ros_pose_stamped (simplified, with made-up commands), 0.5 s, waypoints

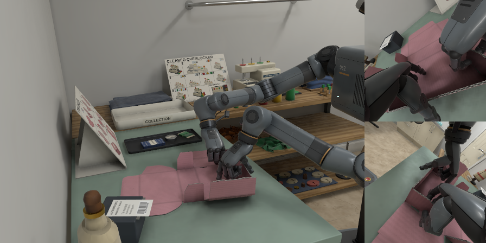R 614 -42 17, 0 -9 -100, -6 99 -9, 0, tips 19 35 107, 25 54 109, 6 45 62, -14 42 57. L 583 90 26, -18 -6 -98, -96 -21 19, 72, tips 16 14 121, 29 -105 123, 6 -44 75, -13 -40 66. Base. Camera 865 1033 581, -11 -94 -33, -99 14 -5
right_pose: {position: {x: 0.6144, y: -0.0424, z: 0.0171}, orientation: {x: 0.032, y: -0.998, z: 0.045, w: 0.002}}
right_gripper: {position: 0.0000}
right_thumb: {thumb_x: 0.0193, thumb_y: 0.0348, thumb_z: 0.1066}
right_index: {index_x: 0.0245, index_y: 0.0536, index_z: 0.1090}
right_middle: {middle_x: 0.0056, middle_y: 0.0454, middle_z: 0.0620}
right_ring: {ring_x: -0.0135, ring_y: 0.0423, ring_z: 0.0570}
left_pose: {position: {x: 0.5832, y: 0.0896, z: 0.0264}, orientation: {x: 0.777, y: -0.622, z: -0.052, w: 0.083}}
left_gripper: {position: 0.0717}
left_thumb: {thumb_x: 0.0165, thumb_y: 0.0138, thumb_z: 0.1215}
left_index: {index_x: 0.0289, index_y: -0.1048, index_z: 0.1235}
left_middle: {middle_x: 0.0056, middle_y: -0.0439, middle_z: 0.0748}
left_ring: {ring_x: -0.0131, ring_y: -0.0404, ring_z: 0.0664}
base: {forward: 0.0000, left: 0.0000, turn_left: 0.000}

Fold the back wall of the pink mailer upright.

right_pose: {position: {x: 0.6582, y: -0.0541, z: 0.1000}, orientation: {x: -0.028, y: -0.995, z: 0.043, w: -0.080}}
right_gripper: {position: 0.0155}
right_thumb: {thumb_x: 0.0172, thumb_y: 0.0238, thumb_z: 0.1069}
right_index: {index_x: 0.0255, index_y: 0.0681, index_z: 0.1084}
right_middle: {middle_x: 0.0056, middle_y: 0.0444, middle_z: 0.0727}
right_ring: {ring_x: -0.0132, ring_y: 0.0402, ring_z: 0.0661}
left_pose: {position: {x: 0.5828, y: 0.0917, z: 0.0128}, orientation: {x: 0.778, y: -0.618, z: -0.067, w: 0.091}}
left_gripper: {position: 0.0497}
left_thumb: {thumb_x: 0.0188, thumb_y: 0.0062, thumb_z: 0.1239}
left_index: {index_x: 0.0278, index_y: -0.0905, index_z: 0.1269}
left_middle: {middle_x: 0.0056, middle_y: -0.0442, middle_z: 0.0742}
left_ring: {ring_x: -0.0132, ring_y: -0.0404, ring_z: 0.0665}
base: {forward: 0.0000, left: 0.0000, turn_left: -0.001}
